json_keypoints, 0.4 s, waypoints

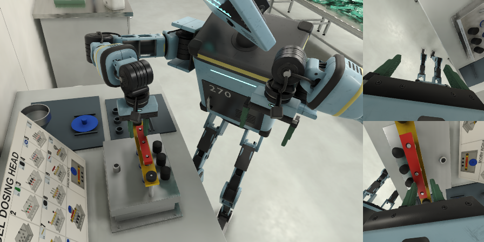R 478 -166 1017, 0 1 -100, 74 -67 -1, 33. L 361 176 1122, -1 0 -100, 0 -100 0, 110. Base. Camera 964 227 1612, -67 -34 -65, -51 85 8
{"right": {"points": [477.3, -167.5, 1136.8, 458.0, -148.0, 1016.9, 497.4, -183.8, 1016.6]}, "left": {"points": [362.3, 175.9, 1242.1, 361.3, 111.0, 1122.0, 361.2, 241.0, 1122.1]}, "base": [0.0, 0.0, 0.000]}

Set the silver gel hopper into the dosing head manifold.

{"right": {"points": [497.2, -289.1, 1145.8, 470.9, -262.9, 1026.0, 525.0, -312.2, 1025.7]}, "left": {"points": [362.3, 175.3, 1242.1, 361.3, 110.5, 1122.0, 361.2, 240.5, 1122.2]}, "base": [-0.1, 0.1, 0.000]}
